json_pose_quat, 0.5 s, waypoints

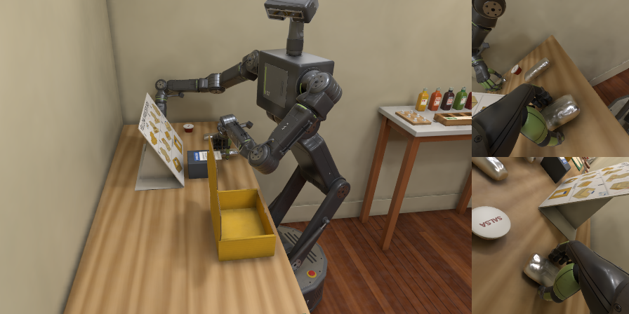R 412 -586 820, 11 -15 -98, 35 93 -10, 62, tips 15 10 124, 21 87 125, 4 88 125, -12 87 121, -28 89 109. L 222 -193 817, 0 -1 -100, 20 98 -1, 69, tips 15 -5 124, 21 -89 125, 4 -88 125, -13 -88 122, -27 -86 110. Base. Camera 861 1118 1565, -41 -78 -47, -89 46 2
{"right": {"position": [0.412, -0.586, 0.820], "rotation": [0.070, 0.176, 0.980, -0.065], "gripper": 0.062, "thumb": [0.015, 0.010, 0.124], "index": [0.021, 0.087, 0.125], "middle": [0.004, 0.088, 0.125], "ring": [-0.012, 0.087, 0.121], "little": [-0.028, 0.089, 0.109]}, "left": {"position": [0.222, -0.193, 0.817], "rotation": [0.002, -0.100, -0.995, 0.003], "gripper": 0.069, "thumb": [0.015, -0.005, 0.124], "index": [0.021, -0.089, 0.125], "middle": [0.004, -0.088, 0.125], "ring": [-0.013, -0.088, 0.122], "little": [-0.027, -0.086, 0.110]}, "base": [0.000, 0.000, 0.000]}

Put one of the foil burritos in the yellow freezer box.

{"right": {"position": [0.411, -0.587, 0.815], "rotation": [0.066, 0.175, 0.980, -0.070], "gripper": 0.057, "thumb": [0.015, 0.014, 0.124], "index": [0.021, 0.080, 0.125], "middle": [0.004, 0.082, 0.125], "ring": [-0.012, 0.082, 0.121], "little": [-0.028, 0.086, 0.109]}, "left": {"position": [0.222, -0.194, 0.813], "rotation": [0.001, -0.100, -0.995, 0.003], "gripper": 0.058, "thumb": [0.015, -0.012, 0.124], "index": [0.021, -0.081, 0.125], "middle": [0.004, -0.082, 0.125], "ring": [-0.013, -0.083, 0.122], "little": [-0.028, -0.086, 0.109]}}
